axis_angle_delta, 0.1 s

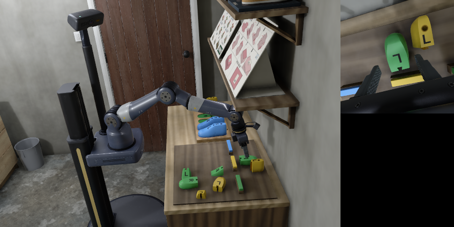R 722 -214 86, 20 1 -98, 3 -100 0, 71. Base. Camera 438 -1531 1005, -5 89 -45, 99 0 -10

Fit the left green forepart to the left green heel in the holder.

position: 0.0 0.0 -2.0; rotation: -0.63 -0.70 -0.35 0.3
base: 0.0 0.0 0.0
